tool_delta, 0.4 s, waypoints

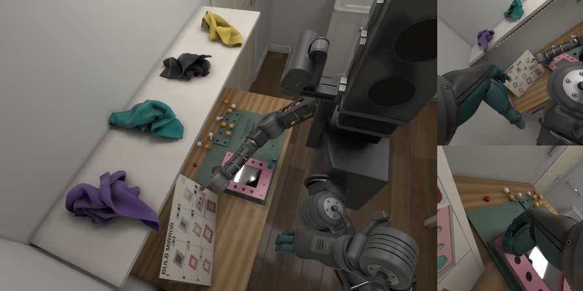R -135 1193 554, 0 100 0, -11 0 99, 19, tips 14 30 124, 24 64 125, 6 64 125, -11 43 55. L 140 675 120, 0 100 0, 93 0 -36, 96, tips 15 12 123, 21 -106 124, 4 -106 125, -13 -107 122. Base. Camera 1250, -9 84 54, 99 11 0

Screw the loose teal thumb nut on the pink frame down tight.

R500501499499500438508t500496500i500503500m500504500r500500500 L500500500
